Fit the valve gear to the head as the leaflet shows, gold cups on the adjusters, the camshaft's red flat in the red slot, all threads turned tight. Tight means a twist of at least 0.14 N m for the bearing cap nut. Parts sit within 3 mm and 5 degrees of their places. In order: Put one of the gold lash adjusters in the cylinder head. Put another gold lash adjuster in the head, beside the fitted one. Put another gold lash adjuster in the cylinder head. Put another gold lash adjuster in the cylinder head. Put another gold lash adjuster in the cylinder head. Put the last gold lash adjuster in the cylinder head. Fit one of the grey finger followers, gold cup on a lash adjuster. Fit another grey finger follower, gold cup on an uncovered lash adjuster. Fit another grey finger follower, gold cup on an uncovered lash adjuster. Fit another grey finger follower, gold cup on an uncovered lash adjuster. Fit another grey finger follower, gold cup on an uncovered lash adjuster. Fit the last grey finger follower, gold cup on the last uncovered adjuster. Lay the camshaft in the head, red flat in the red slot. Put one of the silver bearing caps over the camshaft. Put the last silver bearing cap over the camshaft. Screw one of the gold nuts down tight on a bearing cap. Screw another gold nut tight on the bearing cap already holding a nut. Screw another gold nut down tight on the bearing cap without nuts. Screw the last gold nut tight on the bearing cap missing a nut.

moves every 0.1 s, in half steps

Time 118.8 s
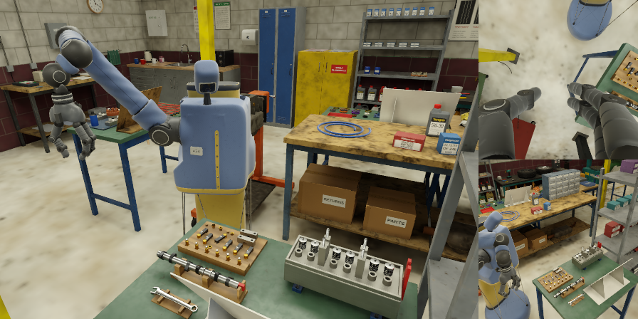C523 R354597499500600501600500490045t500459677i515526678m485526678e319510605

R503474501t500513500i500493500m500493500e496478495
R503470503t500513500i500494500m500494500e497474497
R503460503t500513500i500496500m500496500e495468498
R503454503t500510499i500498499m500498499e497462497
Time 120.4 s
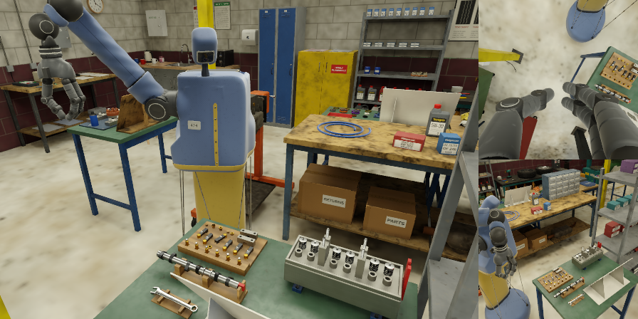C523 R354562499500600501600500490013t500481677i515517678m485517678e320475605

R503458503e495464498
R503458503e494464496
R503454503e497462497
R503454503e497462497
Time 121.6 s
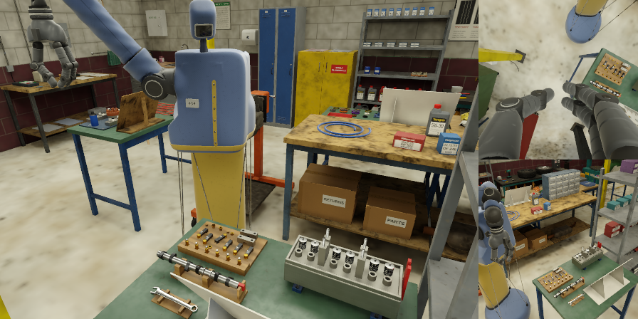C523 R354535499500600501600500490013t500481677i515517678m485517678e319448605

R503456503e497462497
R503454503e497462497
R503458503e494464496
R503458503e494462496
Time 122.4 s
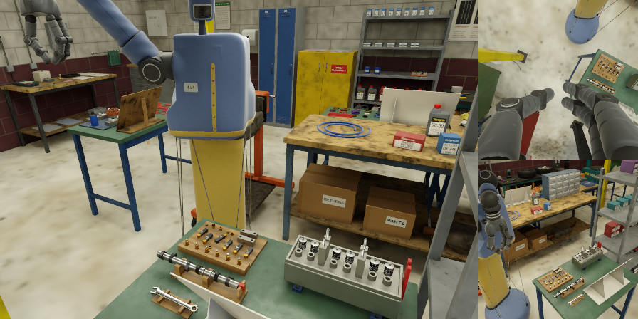C523 R354517499500600501600500490013t500481677i515517678m485517678e319430605

R503454503e497462497
R503456503e497462497
R503458503e497462497
R503458503e497462497
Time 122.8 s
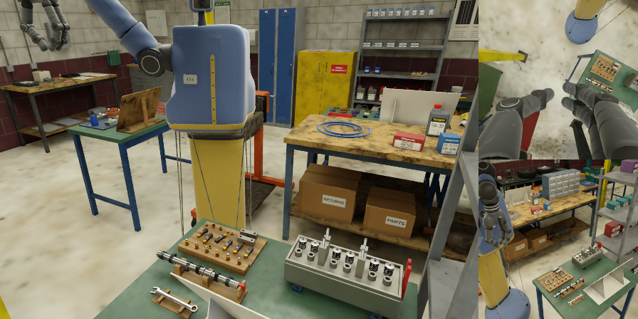C523 R354508499500600501600500490013t500481677i515517678m485517678e319421605

R503460503e494464496
R505462502e491466495
R505468502e490468493
R503474503e492476497
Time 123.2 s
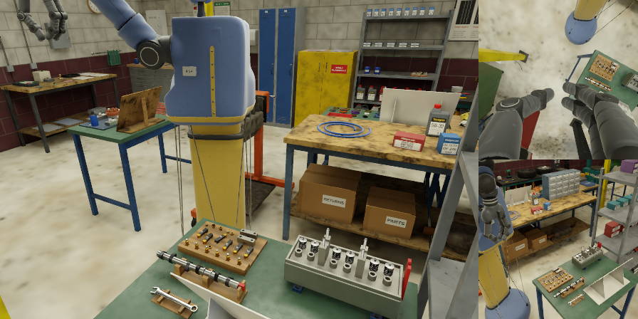C523 R355501499500600501600500490013t500481677i515517678m485517678e319413605

R503480503e495486498
R503488503
R503492503
hold
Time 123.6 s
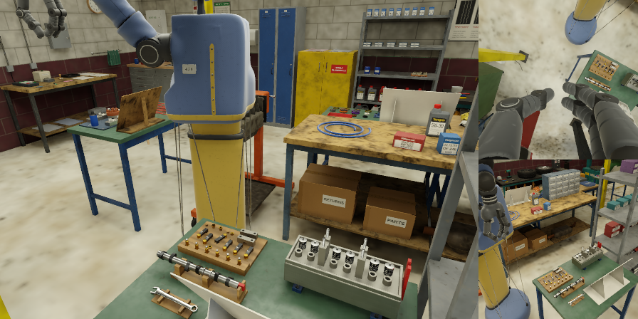C523 R354499499500600501600500490013t500481677i515517678m485517678e319411605

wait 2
B500500501
B500500507
B500500517
B500500527
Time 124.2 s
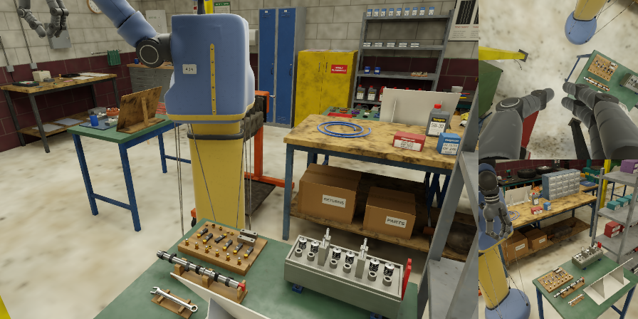C523 R358499497500600501600500493013t500481677i515517678m485517678e320411601

B500500536
B500500544
B500500553
B500500561
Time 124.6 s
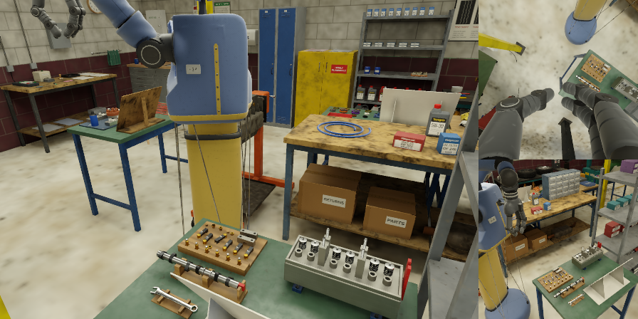C523 R378499484500600501600500506013t500481677i515517678m485517678e326410583

B500500567
B500500572
B500500576
B500500579
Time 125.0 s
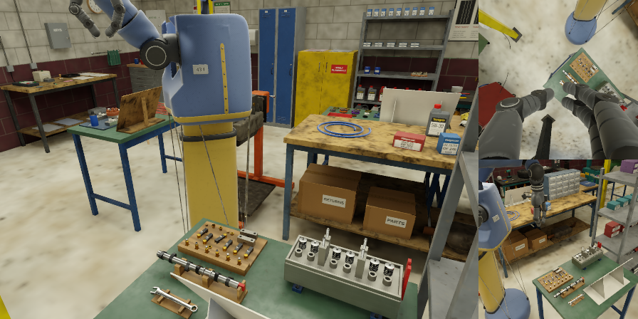C523 R413499471500600501596500527013t500481677i515517678m485517678e342410556

B500500581
B500500581
B500500580
B500500578
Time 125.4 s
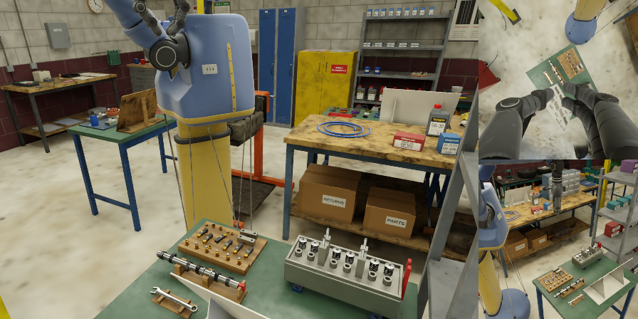C523 R456499464499600501587500549013t500481677i515517678m485517678e366410531

B500500575
B500500570
B500500564
B500500557
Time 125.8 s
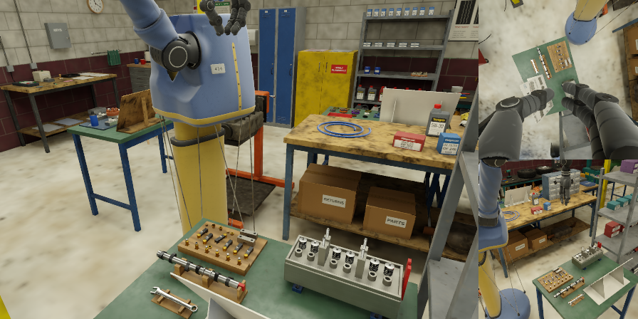C523 R494499468499600500574500567013t500481677i515517678m485517678e392410514

B500500550
B500500542
B500500532
B500500522
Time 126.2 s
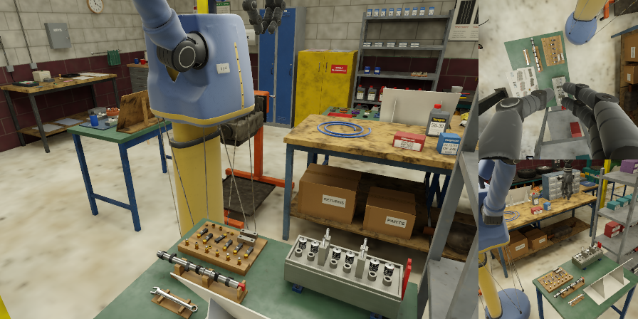C523 R516499474499600500565500576013t500481677i515517678m485517678e409410506

B500500513
hold
hold
hold
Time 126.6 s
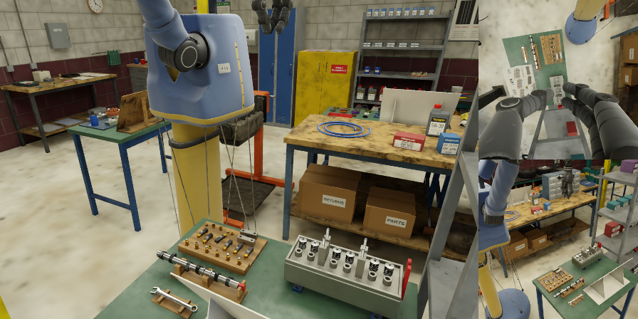C523 R520499475499600500563500577013t500481677i515517678m485517678e412411505

hold
hold
hold
hold
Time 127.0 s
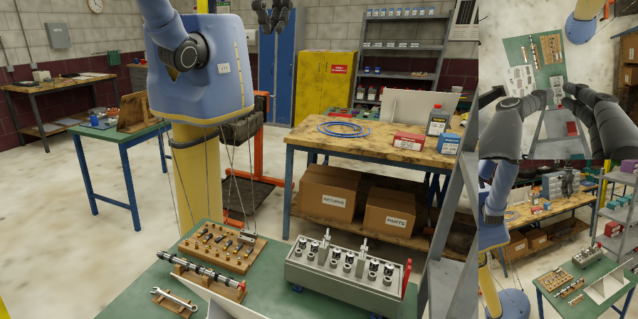C523 R520499475499600500564500577013t500481677i515517678m485517678e412410505

R495496503
R492496502
R491496500499502498500
R490496498
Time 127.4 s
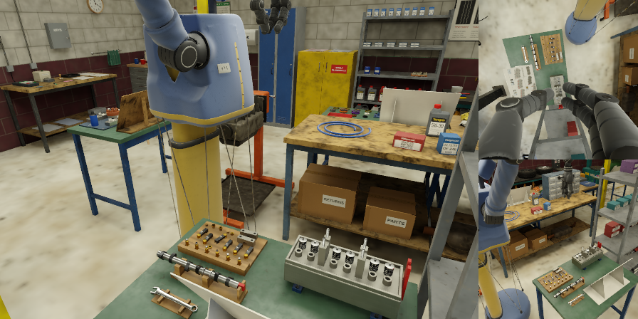C523 R519499474500600500564500577013t500481677i515517678m485517678e410411504

R488496497499502498500
R488494497499502498500e483504501
R485494496499502498500e481504502
R482494495499504498500e478506499
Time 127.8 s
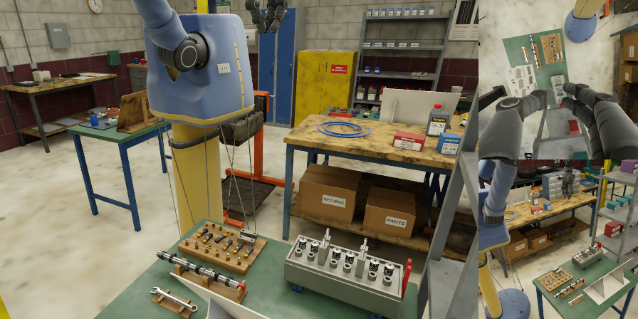C523 R516498473501600500565499576013t500481677i515517678m485517678e407411505

R479494492500504496500e472508497
R476496491500504496500e471510498
R473496490498504496500e469512499
R473496490498504496500e469512499
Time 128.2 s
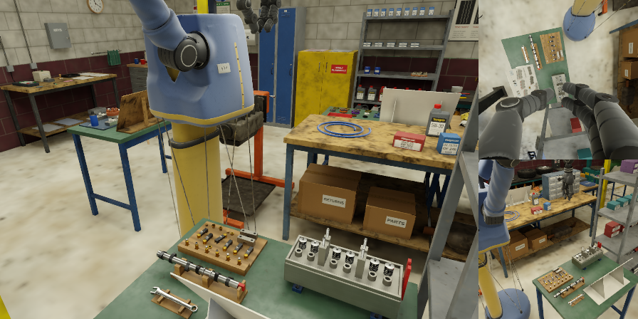C523 R511498470504600500567497574013t500481677i515517678m485517678e400413505

R473496490500504496500e467512500
R471496489500504496500e462512500
R469498490500506496500e461516501
R466500489500506496500e458518500
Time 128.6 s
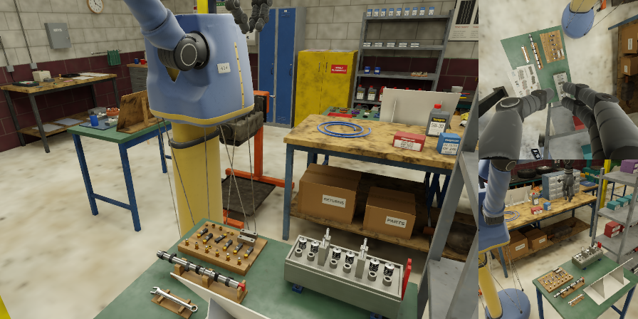C523 R505498466508600500570494571013t500481677i515517678m485517678e392415506

R466500489499504494500e456520500
R466500489499504494500e454520501
R465502490501506493500e456522500
R464504488501506493500e453524499
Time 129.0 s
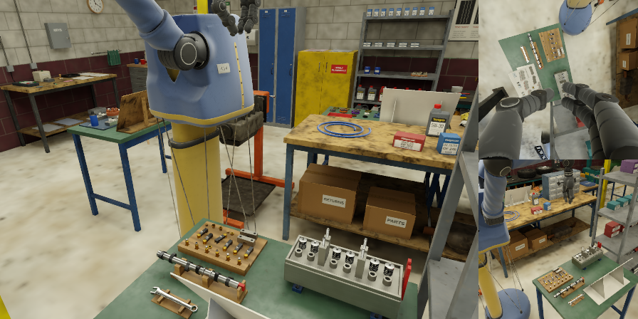C523 R497499463513599500572490569013t500481677i515517678m485517678e382419507

R464506488501506493500e453526498
R465506490501506493500e453530498
R463508491501504493500e451532498
R464510493501504493500e452534500
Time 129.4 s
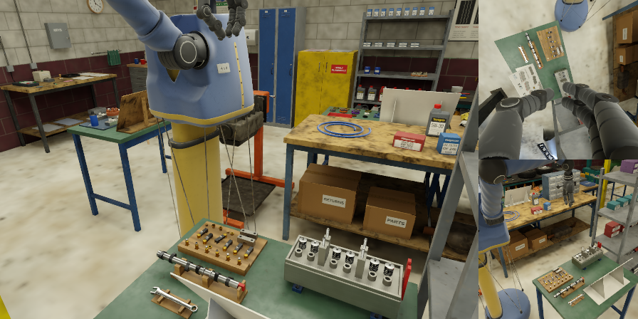C523 R489501459519598501574485566013t500481677i515517678m485517678e372425507

R466512494501506493500e451536498
R468516493502506490500e451540498
R468518493502504490500e450542497
R469518495503504492500e452544496
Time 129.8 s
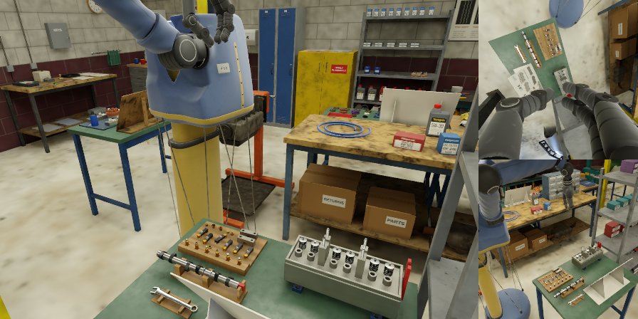C523 R482505457526597502575478562013t500481677i515517678m485517678e361433507

R472520496503504492500e454546495
R475524498504502489500e454550495
R478524499504502489500e454552495
R480526500504502489500e457554493
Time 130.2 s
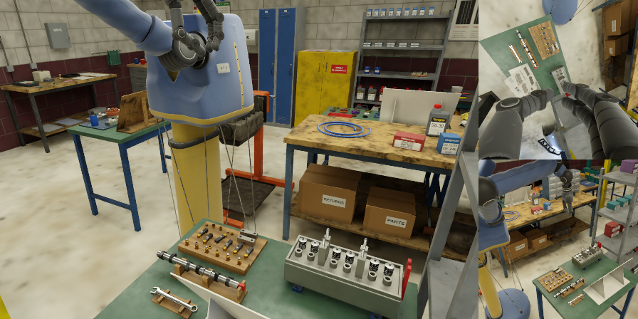C523 R477510455533594505574471560013t500481677i515517678m485517678e351443506

R485528500504502489500e459556492
R488530503504502489500e463558491
R491530504504502489500e465560490
R494530505504500489500e466560489
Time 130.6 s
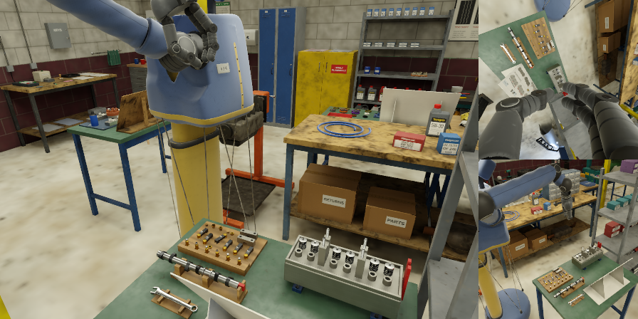C523 R474517455541591507573462558013t500481677i515517678m485517678e343455505

R495532504504500489500e468562488
R497536503505500491500
R500538504505500491500
R503540501505500491500
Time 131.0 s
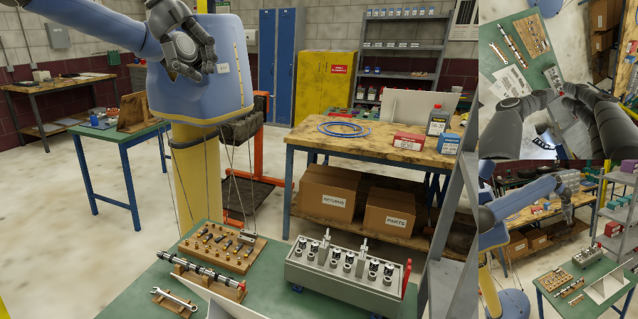C523 R474525455548587511569455556013t500481677i515517678m485517678e337468502

R502542499506502493500e483566482
R503546497506502493500e484568481
R504550494504502494500e489566481
R503554492505500496500e493558481
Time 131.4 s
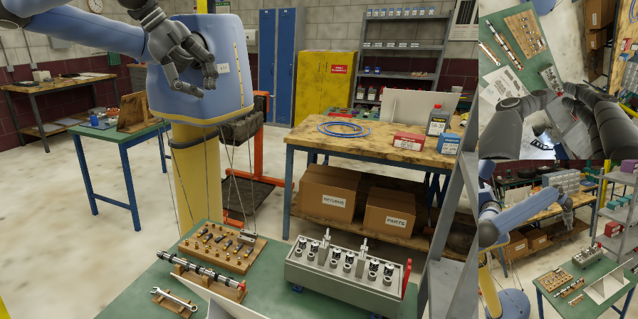C523 R474536453553584514567449553013t500481677i515517678m485517678e334483497

R503556492505500497500e497558479
R506560493504502498500e501552482
R510562493503502501500e503552479
R511560495503500501500e509550476
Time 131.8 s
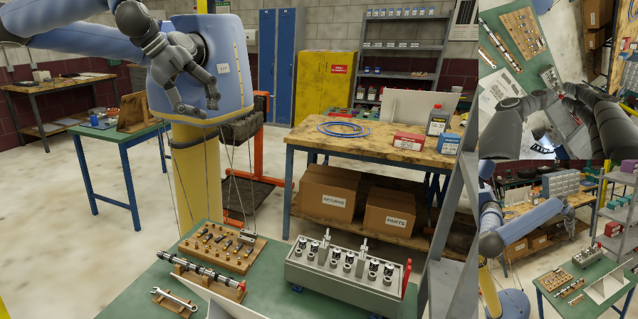C523 R476550451554582517567446551013t500481677i515517678m485517678e334495492

R514560498503498501500e509550476
R518560501503498501500e511552475
R521560502503498501500e517550475
R524558504503498503500e521540473
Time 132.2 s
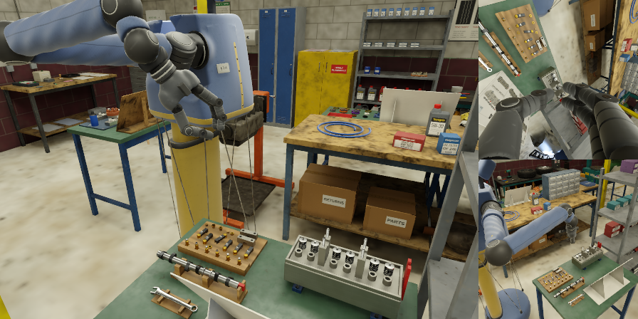C523 R479563450554582520566444551013t500481677i515517678m485517678e338507486

R526558508502496504500e521538473
R528556509500496504500e524540471
R528554509500496504500e527536472
R530550513500494504500e529530471
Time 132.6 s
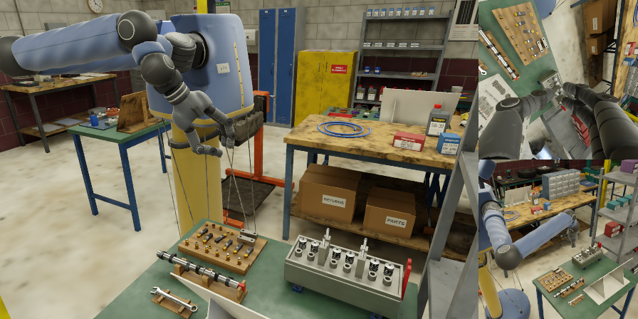C523 R485576451551583523566445552013t500481677i515517678m485517678e344515480

R530550513500492504500e533526472
R530548513500492504500e533524472
R531546514498494505500
R531542514496494506500
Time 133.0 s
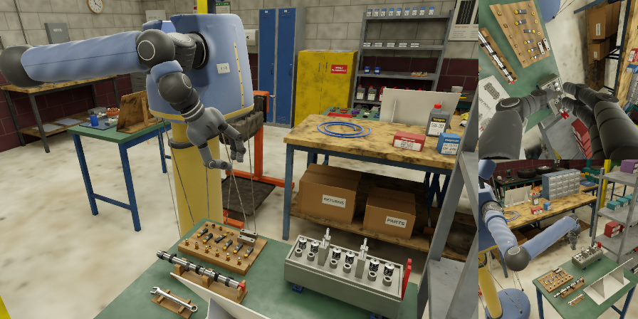C523 R492588453547584526564447555013t500481677i515517678m485517678e351521473

R531540514496492506500
R531538514496492506500
R529536515496492506500
R526534514494490507500
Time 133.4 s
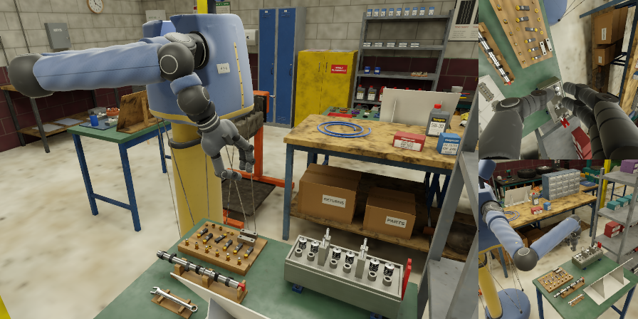C523 R498597455541587527563452560013t500481677i515517678m485517678e360526467

R524532513494490507500
R523530511495492509500e537498476
R523528511495492509500e536468477
R523528511492490510500e543462474
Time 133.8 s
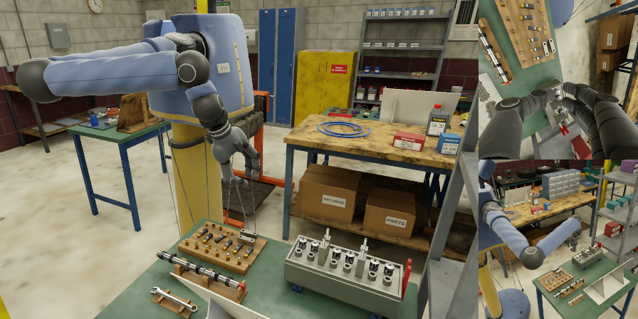C523 R502603457536589527562456565013t500481677i515517678m485517678e367528463

R526536512490488511500e551470472
R527536510489486514500e557470467
R523534507489486514500e558472469
R520526504489486514500e557470471
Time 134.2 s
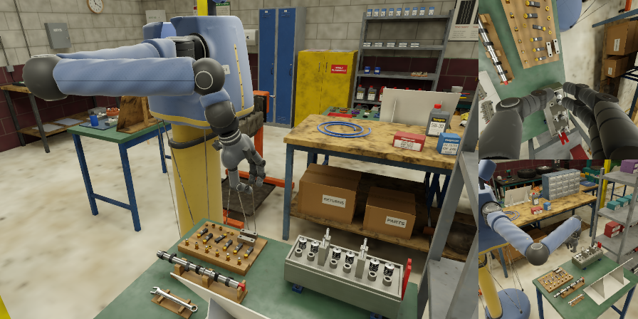C523 R506610459529593525559463571014t500481677i515517678m485517678e376525459

R516516501489490509500
R508518503491492509500e531488486
R505512502491492509500e534482487
R505508497491492509500e534480487
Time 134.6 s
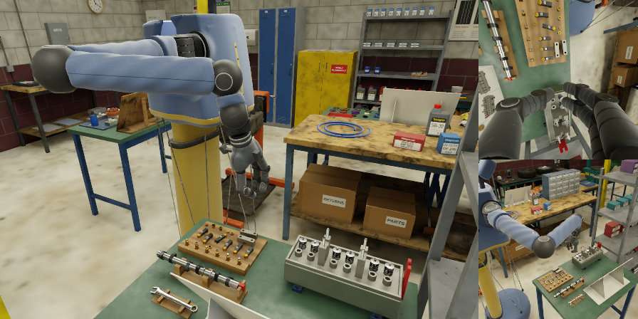C523 R508614458521596520556472578014t500481677i515517678m485517678e385519455

R504508498491494509500e528484489
R504506498491494509500e524484489
R503506497493494508500e524482491
R502504495492494506500
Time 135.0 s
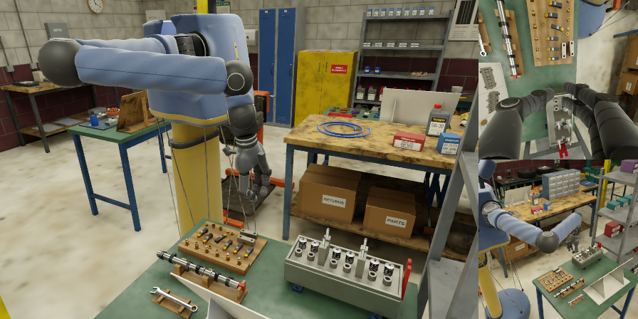C523 R509617456514598515554480582014t500481677i515517678m485517678e391515453

R500504496492494506500e522482494
R499500494493494508500
R499500494493496508500e523482494
R497500495492496506500
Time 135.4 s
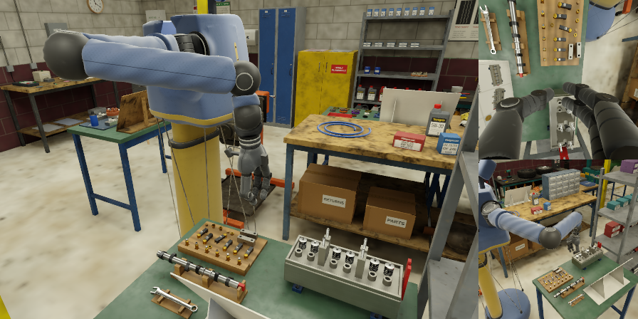C523 R509618454509599510551487585014t500481677i515517678m485517678e396511451

R497498495492496506500e518488496
R497498493494496505500e516484497
R497498493494496505500e514482498
R497498495494496505500e512490497
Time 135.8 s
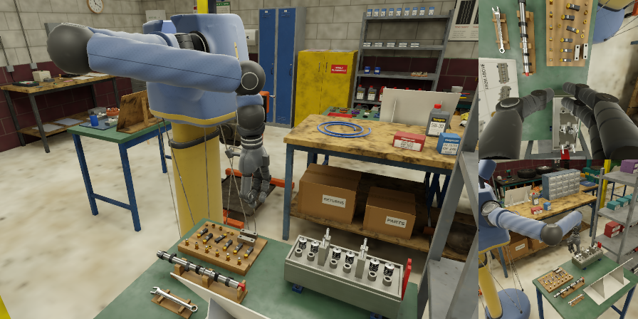C523 R508618452505600505549493587014t500481677i515517678m485517678e400508451

R498496496495498504500
R497496495495498504500e508486498
R496498495495498504500
R497496497
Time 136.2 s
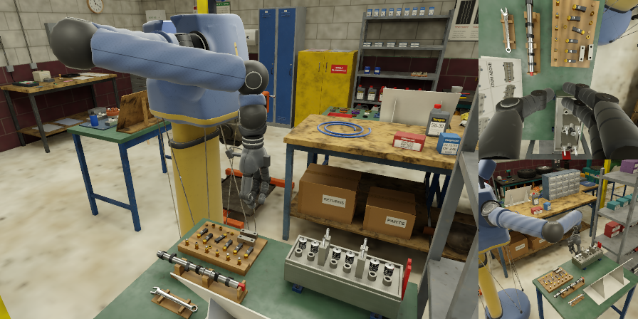C523 R508618450502600502547497588014t500481677i515517678m485517678e402505451

R497496499496498502500
R497496499496498502500e504492500
R498496501
R500496500499500503500
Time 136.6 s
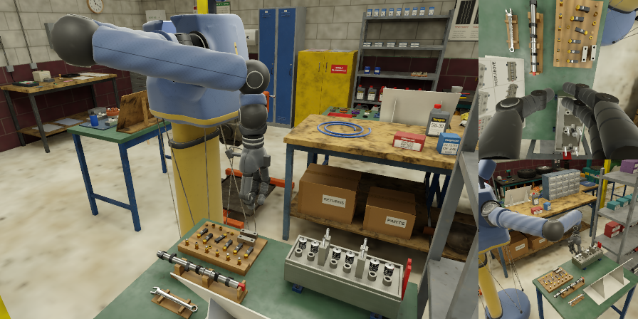C523 R507618449501600501546499589014t500481677i515517678m485517678e403503451

hold
hold
hold
R498486505
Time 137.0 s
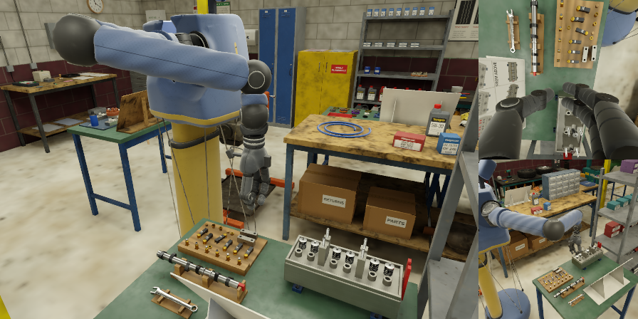C523 R507618449500600500546500589014t500481677i515517678m485517678e404503450

R498478505t500499500i500501500m500501500
R498488505
R495506504
R492534506
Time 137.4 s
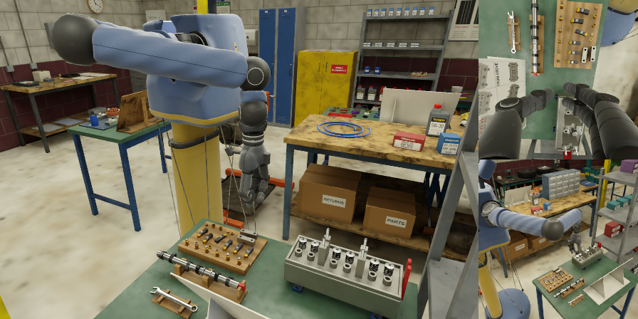C523 R506617449500600500546500589015t500480677i515518678m485518678e403503451

R488558508
R484580509e498532496
R481596511e498534496
R479602512e498540496
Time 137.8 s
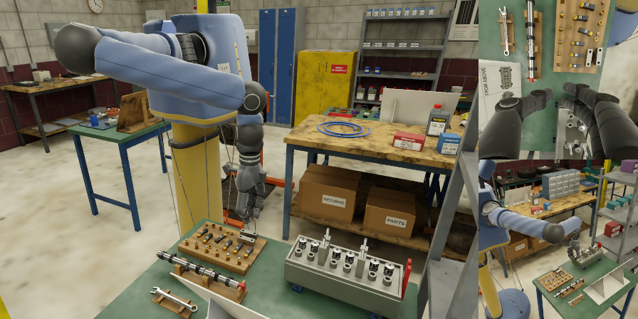C523 R503634450499600501546500589015t500480677i515518678m485518678e404509450

R477602513e497542497
R480602514e503542497
R480602514e503540497
R481594511
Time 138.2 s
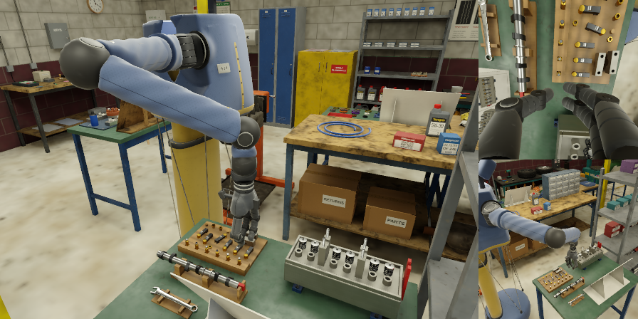C523 R499657452499600501546500589015t500480677i515518678m485518678e406518449

R484580509
R490556507e496540502
R495534504e490538502
Re490522502
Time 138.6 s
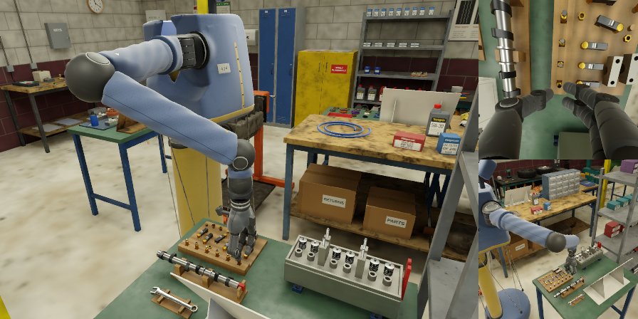C523 R496671453499600501546500589015t500480677i515518678m485518678e406526448

R500500504
hold
hold
hold
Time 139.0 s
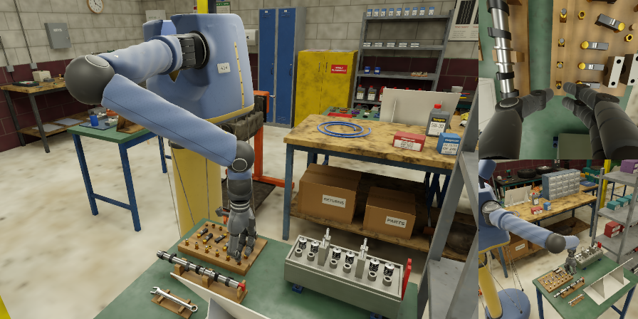C523 R496671454500600501546500589015t500480677i515518678m485518678e406526449

hold
hold
R501496502
hold
hold
R501498502
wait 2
R499504503
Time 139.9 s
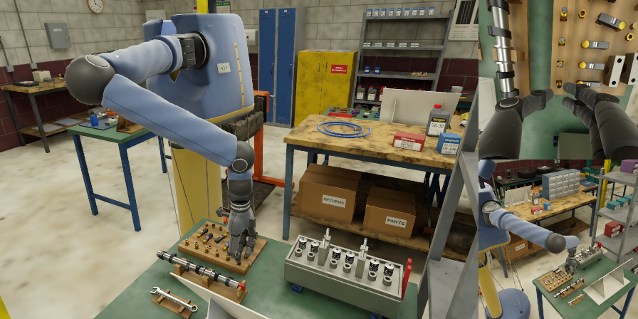C523 R497672453500600501546500589015t500480677i515518678m485518678e406526449

R500512504498500501500
R502520504
R502526504
R500524504
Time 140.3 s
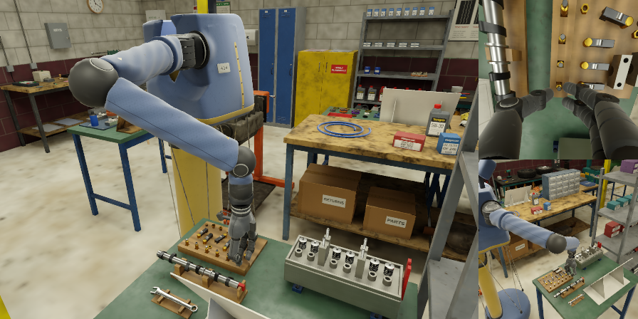C523 R497676453499600500546500589015t500480677i515518678m485518678e409528448

R499516503
R499506503
hold
hold
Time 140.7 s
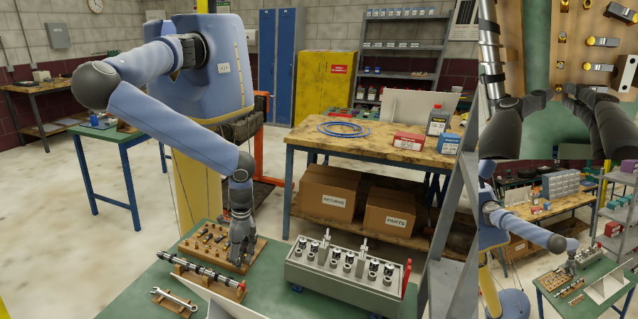C523 R497679453499600500546500589015t500480677i515518678m485518678e409530448

Rt500504500i500496500m500496500
Rt500505500
Rt500505500i500496500m500496500
Rt500505500i500495500m500495500
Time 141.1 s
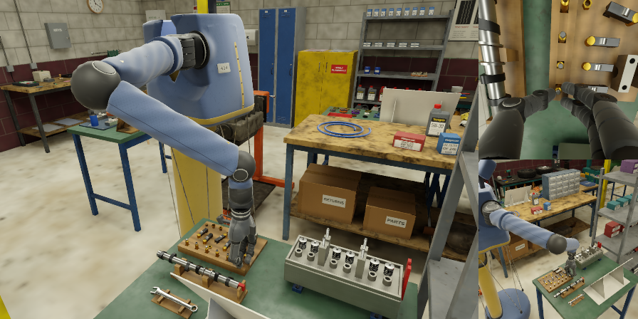C523 R497679453499600500546500589008t500485677i515515678m485515678e409530448

Rt500505500
Rt500501500i500501500m500496500
Rm500495500
Rt500502499i500498499m500501500
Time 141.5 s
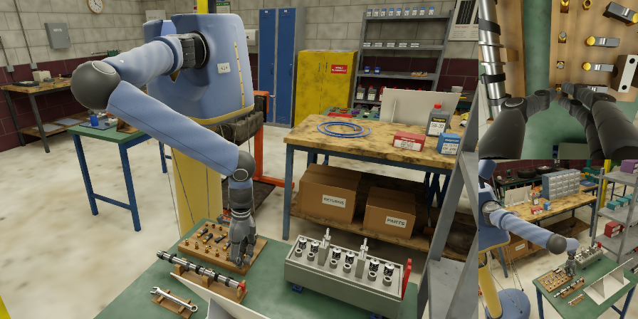C523 R497679453499600500546500589004t500486677i515515678m485510678e409530448

Rt500505498i500494498m500499499
Rt500507497i500492498m500498498
hold
Rt500506498
